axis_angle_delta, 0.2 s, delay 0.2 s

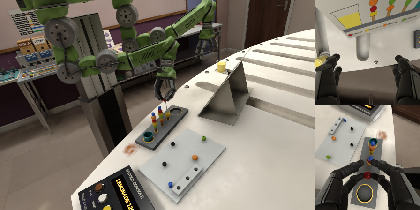R 414 -2 161, 10 -54 -84, -98 -20 0, 14, tips 18 -15 146, 18 15 146, -18 16 147, -18 -16 147. L 447 443 241, 0 0 -100, -28 -96 0, 126, tips 18 74 147, 18 -74 147, -18 -74 147, -18 74 147. Base. Camera 881 -604 595, -55 65 -52, 80 58 -14

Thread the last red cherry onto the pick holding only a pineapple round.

right position: -0.1 0.4 -1.5; rotation: 0.98 -0.22 0.02 0.2; gripper: 1.4; thumb: 0.0 0.0 0.0; index: 0.0 0.0 0.0; middle: 0.0 -0.8 -0.3; ring: 0.0 0.8 -0.3
left position: 0.0 -0.1 0.0
base: 0.0 0.0 0.0
